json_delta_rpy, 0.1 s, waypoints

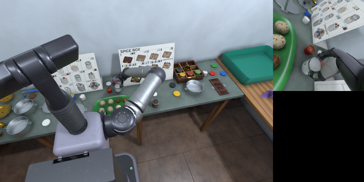R 538 -154 61, 0 0 -100, 64 77 0, 39, tips 13 13 104, 20 65 105, 5 64 105, -8 34 50. Base. Camera -216 -172 916, 62 -11 -78, -20 -98 -2

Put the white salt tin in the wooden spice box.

{"arm": {"position": {"x": -0.3, "y": -8.3, "z": 24.6}, "rotation": {"roll": -0.1, "pitch": 0.7, "yaw": 0.0}, "grip": 0.31, "thumb": {"thumb_x": 1.0, "thumb_y": 14.1, "thumb_z": -2.2}, "index": {"index_x": -1.1, "index_y": -8.5, "index_z": -1.1}, "middle": {"middle_x": 0.0, "middle_y": -7.5, "middle_z": -2.1}, "ring": {"ring_x": 0.0, "ring_y": 0.0, "ring_z": -1.1}}, "base": {"forward": -0.1, "left": 0.6, "turn_left": 0.0}}
